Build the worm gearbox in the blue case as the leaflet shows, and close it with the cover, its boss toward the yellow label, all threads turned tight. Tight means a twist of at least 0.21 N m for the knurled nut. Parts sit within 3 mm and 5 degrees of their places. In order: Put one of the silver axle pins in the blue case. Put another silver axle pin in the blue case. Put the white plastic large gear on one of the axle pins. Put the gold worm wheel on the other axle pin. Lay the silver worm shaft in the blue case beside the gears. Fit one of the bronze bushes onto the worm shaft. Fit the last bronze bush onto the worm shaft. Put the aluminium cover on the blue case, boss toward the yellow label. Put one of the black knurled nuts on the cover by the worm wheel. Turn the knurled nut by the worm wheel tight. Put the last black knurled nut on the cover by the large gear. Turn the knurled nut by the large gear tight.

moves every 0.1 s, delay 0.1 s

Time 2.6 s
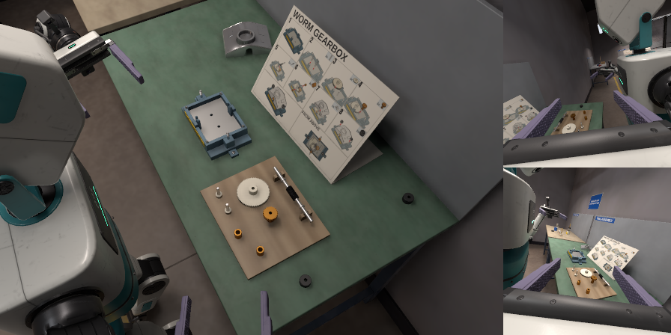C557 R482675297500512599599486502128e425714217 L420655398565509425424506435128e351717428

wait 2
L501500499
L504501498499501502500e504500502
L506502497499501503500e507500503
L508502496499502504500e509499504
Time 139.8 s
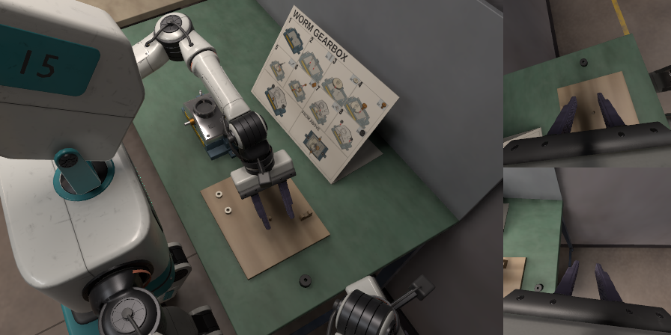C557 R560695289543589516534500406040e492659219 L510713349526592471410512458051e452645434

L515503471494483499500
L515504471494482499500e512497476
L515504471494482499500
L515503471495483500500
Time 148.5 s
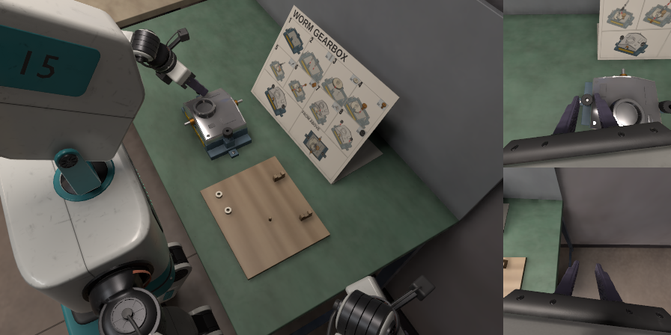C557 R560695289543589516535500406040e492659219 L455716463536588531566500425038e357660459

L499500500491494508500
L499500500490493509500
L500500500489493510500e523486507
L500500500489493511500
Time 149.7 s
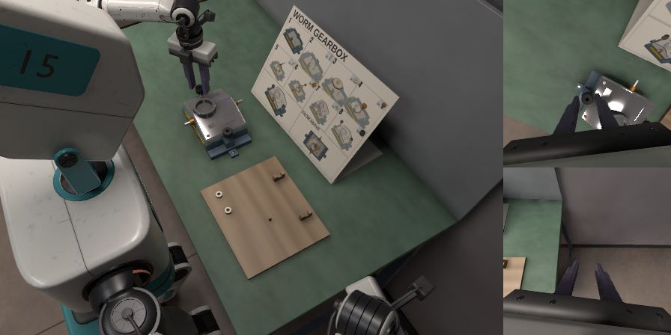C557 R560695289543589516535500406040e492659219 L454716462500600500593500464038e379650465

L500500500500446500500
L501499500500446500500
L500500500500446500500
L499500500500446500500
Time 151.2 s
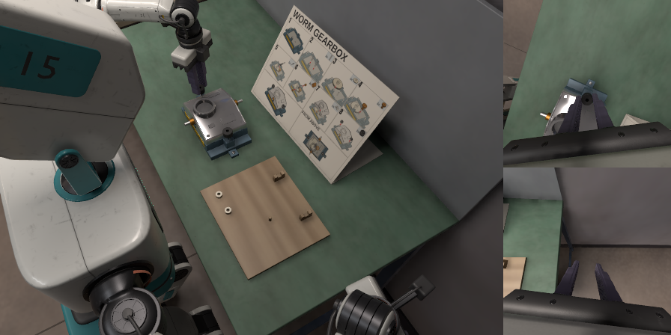C557 R560695289543589516535500406040e492659219 L454716462500600501548499588027e379650465

L500500499500553500500
L500500499500553500500
L500500499500553500500e500497499
L499500499500553500500
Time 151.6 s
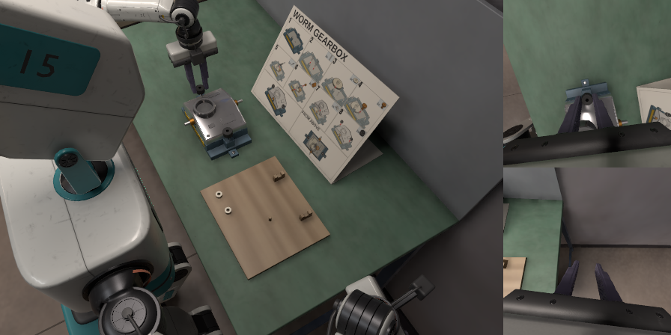C557 R560695289543589516535500406040e492659219 L454716462501600501594499533027e379650465

L499500499500553501500
L499500499500553501500
L499500499500553500500
L499500499500553501500
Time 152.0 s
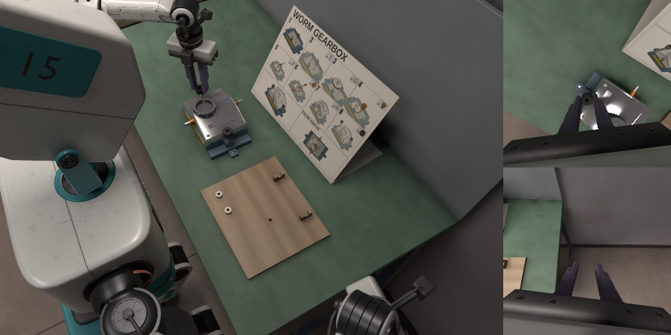C557 R560695289543589516534500406040e492659219 L454716462500600500590500456027e379650465

L499500499500553501500e501497500
L499500499500554501500
L499500499500554500500
L499500499500553501500
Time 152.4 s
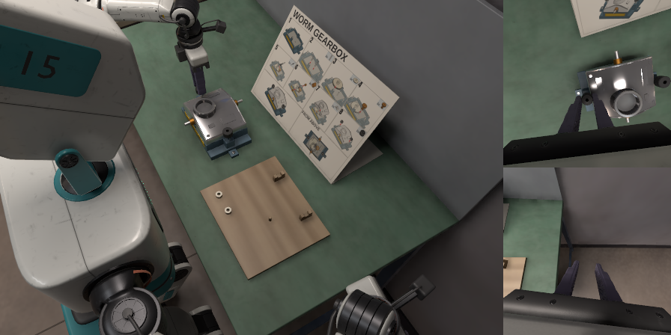C557 R560695289543589516535500406040e492659219 L455716462500600500530500405027e379650465

L499500499500553501500
L499500499500553500500
L499500499500553500500e500500500
L499500500500553501500
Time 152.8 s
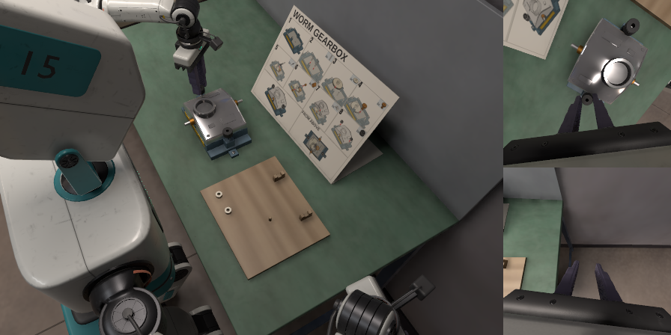C557 R560695289543589516535500406040e492659219 L455716462500600500452500412027e379651465

L499500500500553501500
L499500500500552500500
L499500500500552500500e500497499
L499500500500552501500
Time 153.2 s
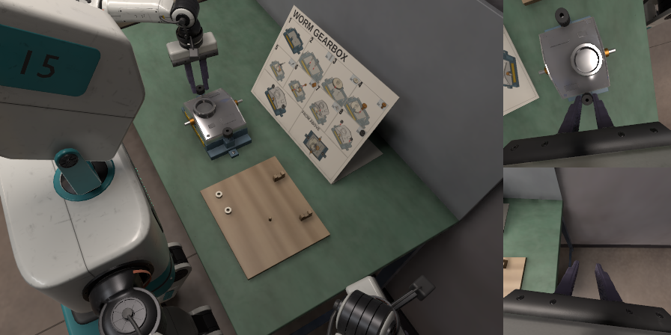C557 R560695289543589516535500406040e492659219 L454716462501600500403501474027e379652466

L499500500500552501500
L499500500500553500500
L499500500500553500500
L499500500500552501500
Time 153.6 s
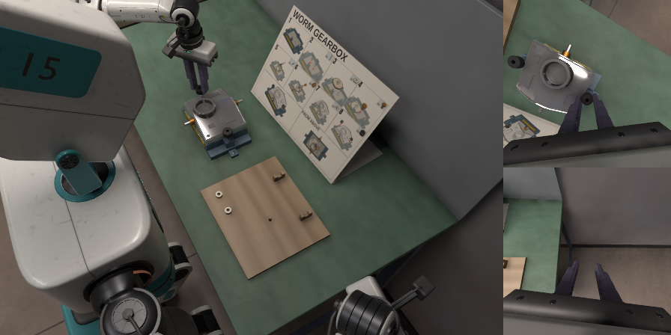C557 R560695289543589516535500406040e492659219 L454716462501600500414500552027e379651465

L500500500500552500500e501498500
L500500500501549500510
L500500500501533500507
L500500499500515500511
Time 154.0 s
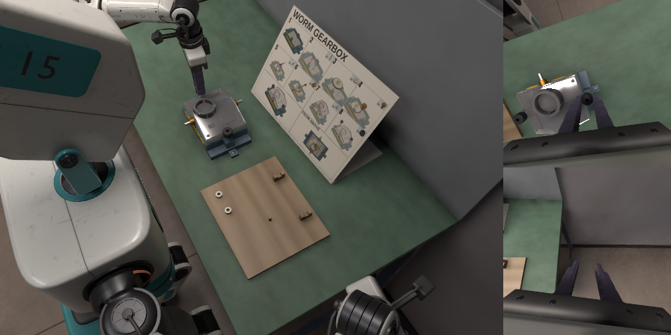C557 R560694289543589516535500406040e492659219 L454716462500600500475500597027e379651465

L500500500500505500500
L500500500500497500500
L500500500500477500500
L500500500500456500500
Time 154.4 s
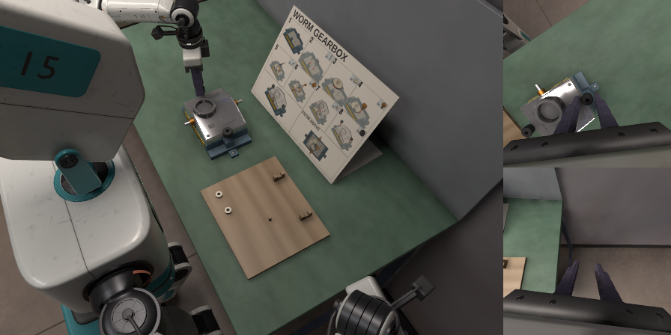C557 R560695289543589516535500406040e492659219 L454716462500600500487500599038e379652465

L500500500500447500500
L500500500500446500500e500497500
L500500500500446500500
L500500500500446500500
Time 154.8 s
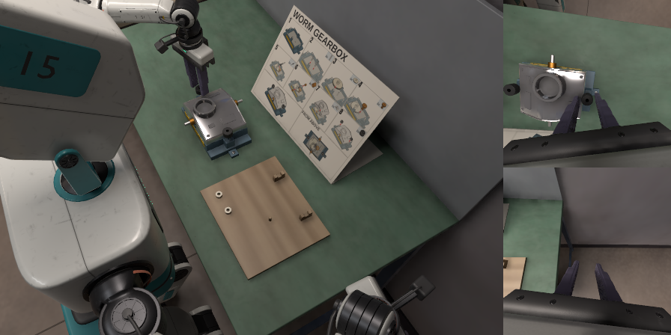C557 R560694289543589516535500406040e492659219 L454716462500600500424500564038e379651466

L500501500500446500500
L500500500500446500500e500496499
L500500500499446500500
L500499500500446499500
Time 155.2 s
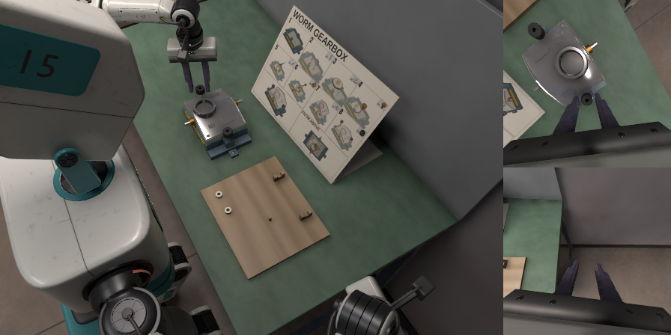C557 R560695289543589516534500406040e492659219 L454716462500600501401500487038e379651465

L500500500500446500500
L500500500500446500500
L500500500500446500500
L500500500500446500500e499497500
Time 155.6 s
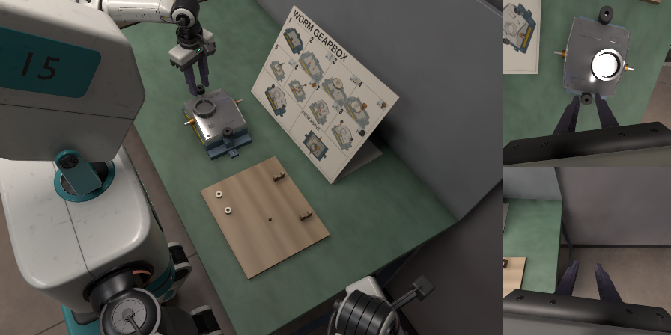C557 R560694289543589516535500406040e492659219 L454716462500600500443500418038e379651465

L500500500500446500500
L500500500500446500500
L500500500500446500500
L500500500500446500500e499497499
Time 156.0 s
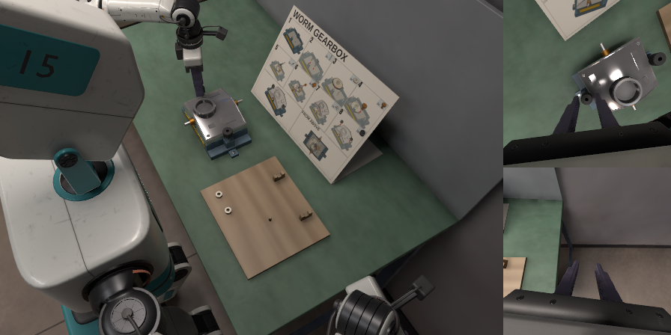C557 R560695289543589516535500406040e492659219 L454716462500600500522500402038e379650465

L500500500500446500500
L501499500500446500500
L500500500500446500500
L500501500500446500500
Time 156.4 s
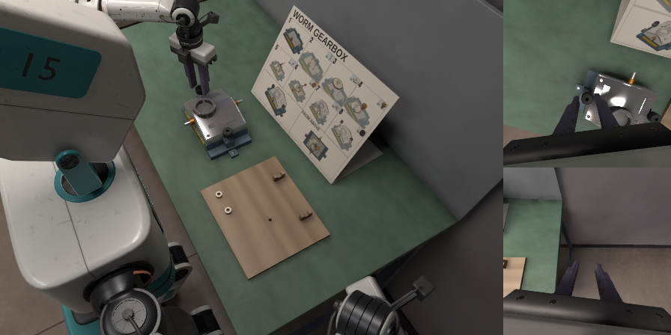C557 R560695289543589516534500406040e492660219 L454716462500600500587500450038e379650465

L500500500500446500500e499498500
L500500500500446500500
L500500500500446500500
L500500500500446500500
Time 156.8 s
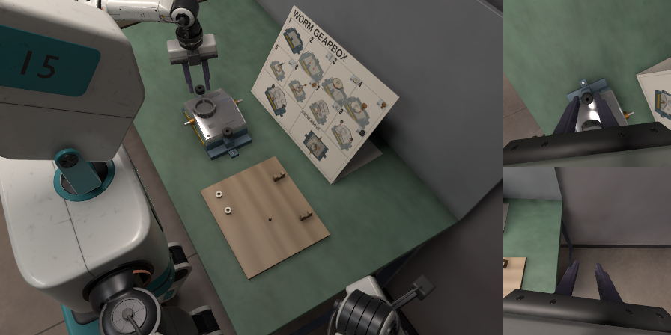C557 R560694289543589516535500406040e492659219 L454716462500600500595500530038e379650465

L500500500500446500500e501498500
L499500500500449501462
L500500500500467501500
L500500500500487500500
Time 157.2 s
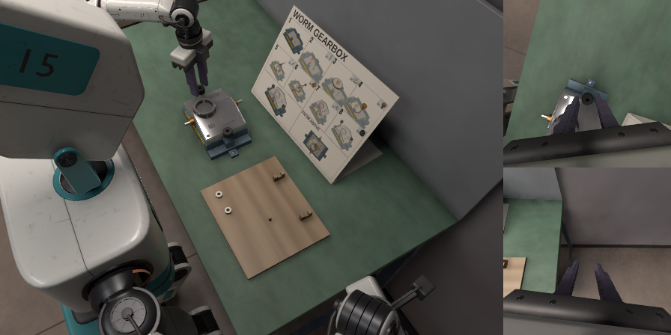C557 R560694289543589516535500406040e492658219 L454716462500600500544500590038e379649465

L500500500
hold
L500500499500500500500
hold
hold
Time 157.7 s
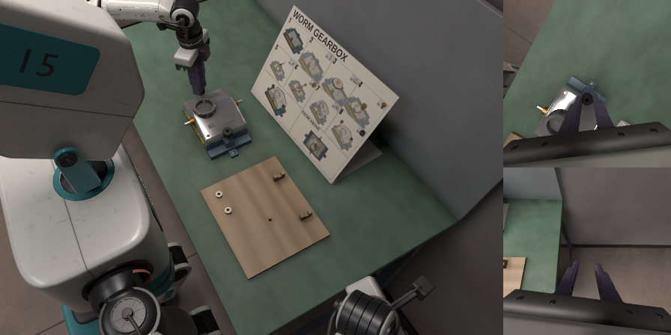C557 R560695289543589516535500406040e492658219 L454716462500600500533499595027e379649465

hold
L500500499500523500500
L500500499500546500500
L500500499500554500500e500497499
L500500499500554500500
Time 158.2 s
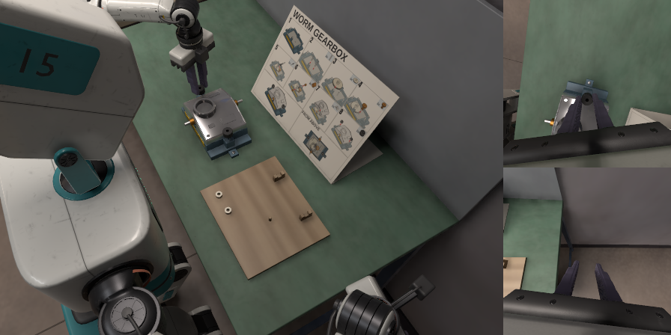C557 R560695289543589516535500406040e492658219 L454716462500600500570499572027e379650465

L500500499500555500500
L499500499500555500500
L499500499500555500500
L499500499500555500500
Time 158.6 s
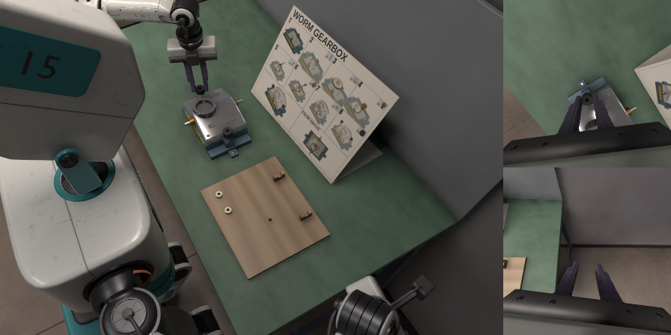C557 R560694289543589516534500406040e492659219 L454716462500600500600500497027e379650465

L499500499500555500500e501499500
L499500499500554501500
L499500499500554501500
L499500499500555501500
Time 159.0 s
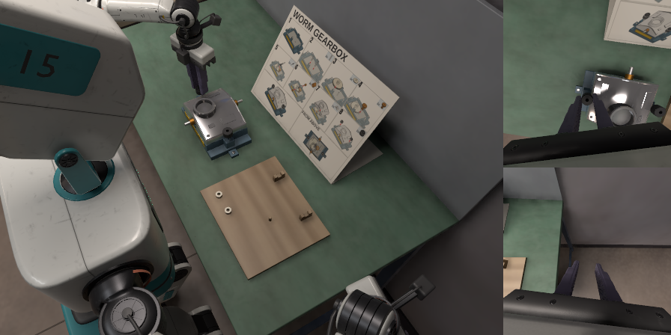C557 R560695289543589516535500406040e492659219 L455716462500600500566500425027e379650465

L499500499500555501500
L499500499500555500500e500497499
L499500499500555500500
L499500499500555501500
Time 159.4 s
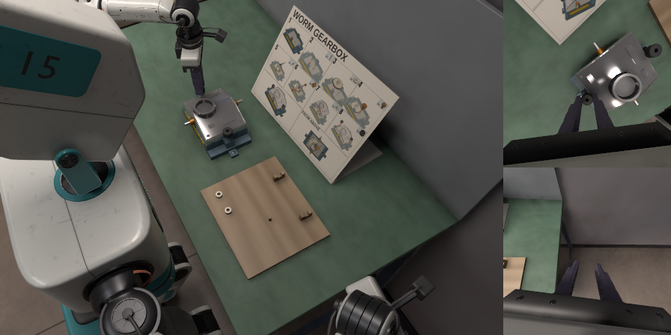C557 R560695289543589516534500406040e492659219 L455716462501600500489500401027e379650465

L499500499500555501500
L499500500500555500500
L499500500500554500500
L499500500500554500500e500498500
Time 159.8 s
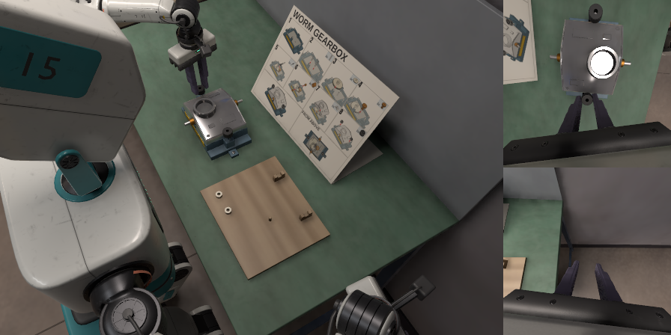C557 R560695289543589516535500406040e492659219 L454716462500600500419500441027e379651465

L499500500500555500500
L499500500500554500500
L499500500500554500500
L499500500500554500500
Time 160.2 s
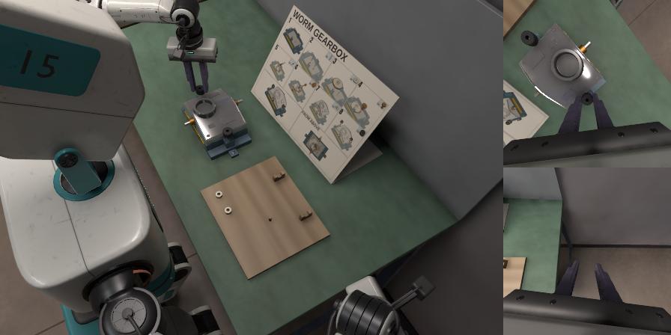C557 R560695289543589516535500406040e492659219 L454716462500600500402500520027e379651465

L499500500500554500500
L499500500500554500500e500499500
L500500500501554500500
L500500500501550500510
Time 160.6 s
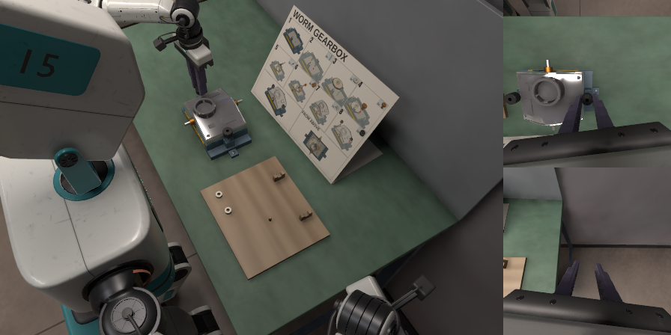C557 R560694289543589516535500406040e492658219 L454716462500600500449500586027e379652466

L500500500500533500507
L500500500500515500511
L500500500500505500500
L500500500500498500500
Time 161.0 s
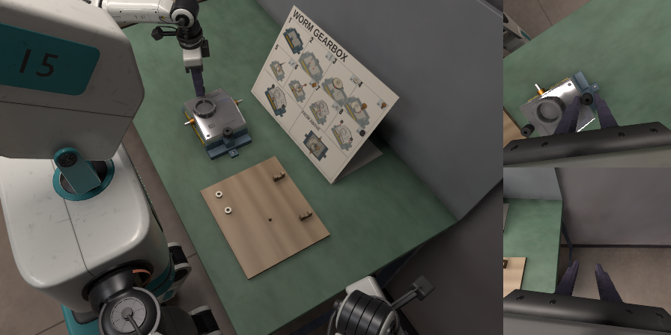C557 R560695289543589516535500406040e492658219 L454716462501600500488500599034e379652466

L500500500500477500500
L500500500500456500500e501495499
L500500500500447501500
L500499500500446500500
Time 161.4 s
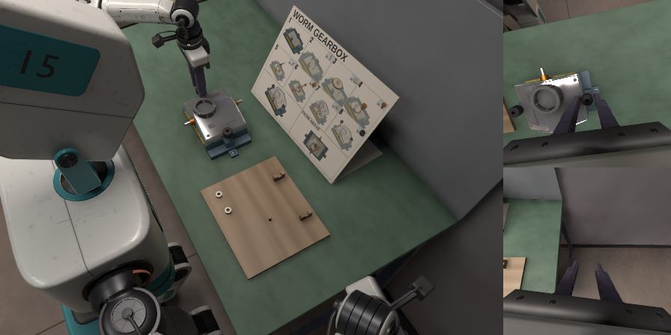C557 R560695289543589516535500406040e492659219 L454716462500600500447500585038e379651465

L500500500500446500500
L500500500500446500500
L500500500500446500500
L500500500500446500500e499498500
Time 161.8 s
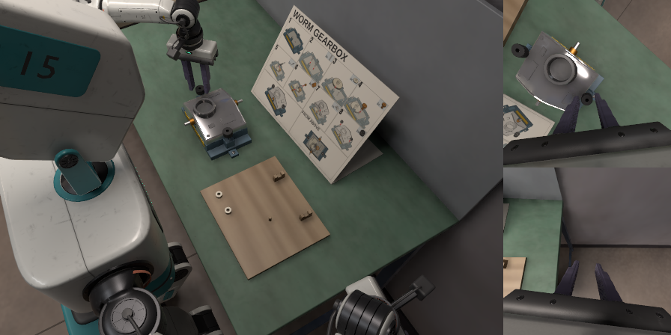C557 R560694289543589516535500406040e492659219 L454716462500600500402500518038e379651466

L500500500500446500500
L500500500500446500500
L500501500500446500500
L500500500500446499500e499497499
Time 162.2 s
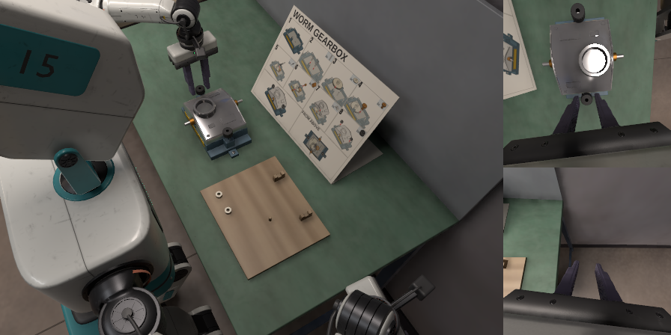C557 R560695289543589516535500406040e492659219 L454716462499600500420500440038e379651466

L500500500500446499500
L500499499500446500500
L500500500500446500500
L501500500500446500500
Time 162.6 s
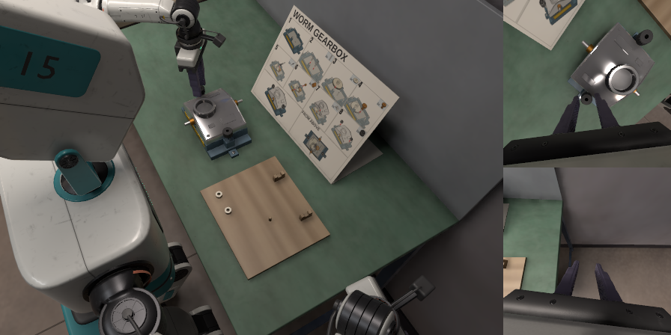C557 R560695289543589516534500406040e492659219 L454716462500600500491500400038e379651465

L500500500500446500500e499498500
L500500500500446500500
L500500500500446500500
L500500500500446500500
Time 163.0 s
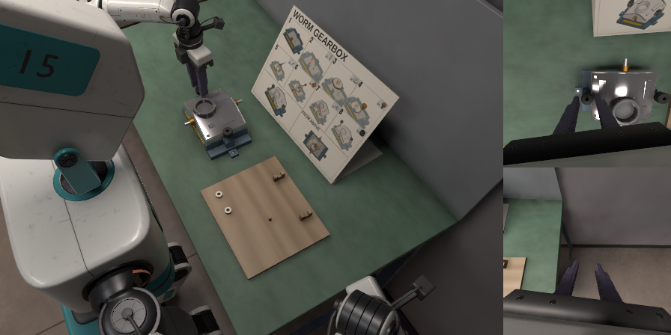C557 R560695289543589516535500406040e492659219 L454716462500600500567500426038e379650465

L500500500500446500500e499496499
L500500500500446500500
L500500500500446500500
L500500500500446500500
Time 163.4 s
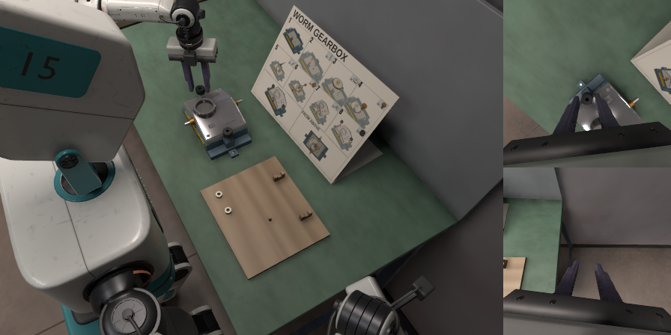C557 R560695289543589516534500406040e492659219 L454716462500600500600500500038e379650465

L500500500500446500500
L500500500500446500500
L500500500500446500500e501497500
L500500500500450500462
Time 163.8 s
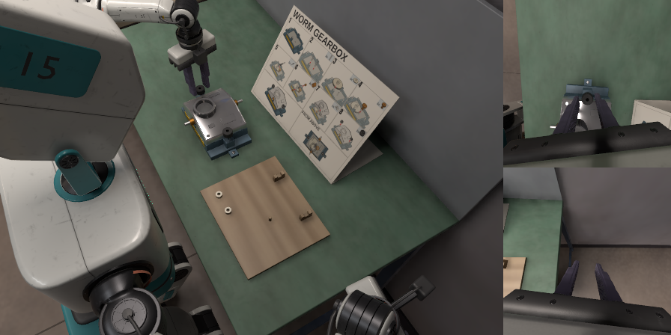C557 R560695289543589516535500406040e492659219 L454716462501600500568500574038e379650465

L500500500500467500500
L500500500500486500500
L500500500
hold
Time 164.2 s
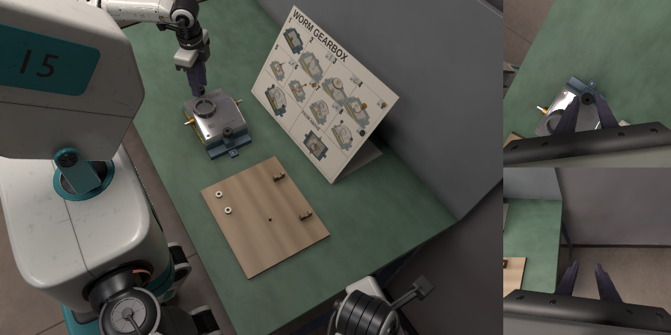C557 R560695289543589516535500406040e492659219 L454716462500600500532499595035e379649465

hold
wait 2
L499500499500523500500
L499500499500546501500
L499500499500554501500e502499500
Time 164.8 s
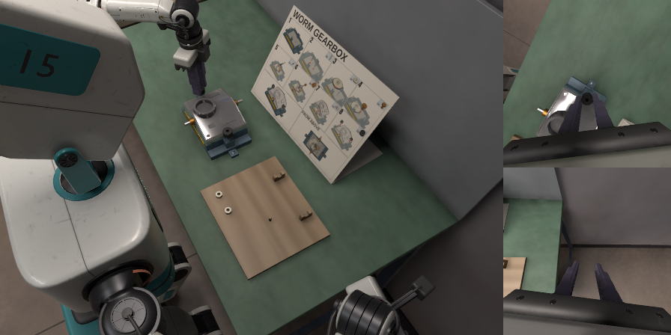C557 R560695289543589516535500406040e492659219 L454716462501600501545499589027e379650465

L499500499500554500500
L499500499499555500500
L499500499500555501500
L499500499500554500500e501497499
